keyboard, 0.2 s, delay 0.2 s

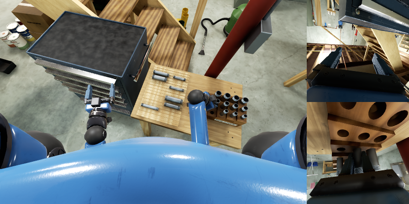R 355 698 300, 69 70 15, -22 0 98, 26. L -243 523 308, -9 5 100, -100 0 -9, 94. Base. Head 0 66. Camera 1601, 0 91 41, 100 0 0

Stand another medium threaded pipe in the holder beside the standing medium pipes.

R> r1 z15
